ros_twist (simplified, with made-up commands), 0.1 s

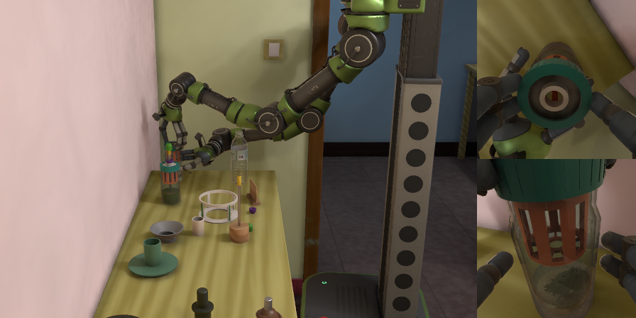R 719 18 63, 83 52 -21, 53 -85 0, 79, tips 0 -49 145, 12 47 146, -12 48 146. L 725 18 145, -1 2 -100, 79 -62 -2, 56, tips 0 36 145, 12 -37 147, -12 -37 146. Camera 205 2053 823, 13 -93 -33, -99 -14 0

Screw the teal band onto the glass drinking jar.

right_twist: {linear: {x: 0.000, y: 0.000, z: 0.000}, angular: {x: 0.00, y: 0.00, z: 0.00}}
right_gripper: {position: 0.080}
right_thumb: {thumb_x: 0.000, thumb_y: 0.000, thumb_z: 0.000}
right_index: {index_x: 0.000, index_y: 0.000, index_z: 0.000}
right_middle: {middle_x: 0.000, middle_y: 0.000, middle_z: 0.000}
left_twist: {linear: {x: 0.000, y: 0.000, z: 0.000}, angular: {x: 0.00, y: 0.00, z: 0.00}}
left_gripper: {position: 0.041}
left_thumb: {thumb_x: 0.000, thumb_y: 0.000, thumb_z: 0.000}
left_index: {index_x: 0.000, index_y: 0.000, index_z: 0.000}
left_middle: {middle_x: 0.000, middle_y: 0.000, middle_z: 0.000}
